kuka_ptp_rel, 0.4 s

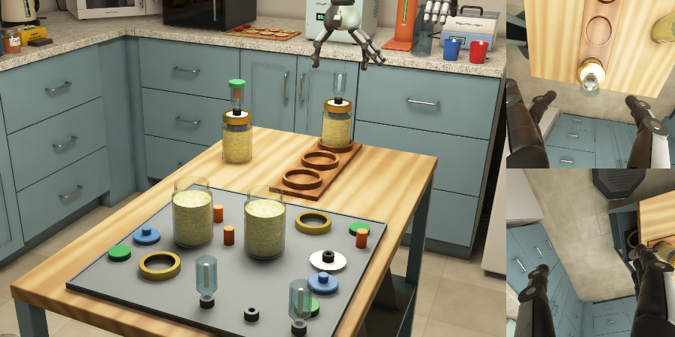R joints -36 135 38 111 -69 29 55, 492 -323 333, 0 0 -100, 0 100 0, 126, tips 0 -75 145, 23 74 147, 0 74 147, -23 74 147. L joints 109 1 -122 63 -73 32 -12, 619 39 243, -5 3 -100, 96 29 -4, 107, tips 0 64 145, 23 -102 130, 0 -61 147, -23 -103 129. Torso joints 840. Base. Camera -106 1401 615, 54 -74 -40, -80 -60 1

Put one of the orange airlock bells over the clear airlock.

R: PTP_REL {A1 -0.02, A2 0.05, A3 0.04, A4 0.00, A5 0.00, A6 0.02, A7 0.06}
L: PTP_REL {A1 2.51, A2 10.74, A3 0.80, A4 8.28, A5 -0.88, A6 -2.88, A7 -0.24}
L: GRIP(81.2)
L: SET_thumb({thumb_x 0.0, thumb_y -6.6, thumb_z -0.8})
L: SET_middle({middle_x 0.0, middle_y 13.6, middle_z -0.1})
